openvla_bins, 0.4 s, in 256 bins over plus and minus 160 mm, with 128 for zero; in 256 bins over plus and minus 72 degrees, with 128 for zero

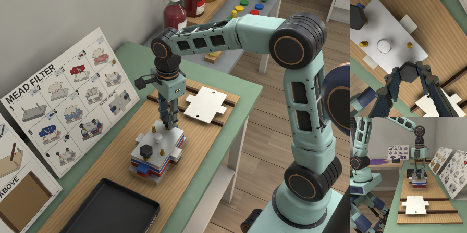R -22 5 1226, -1 69 72, -57 -60 56, 35. Base. Camera 1824, 1 -69 -73

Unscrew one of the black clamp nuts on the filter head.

128 128 128 129 65 62 0 128 128 128
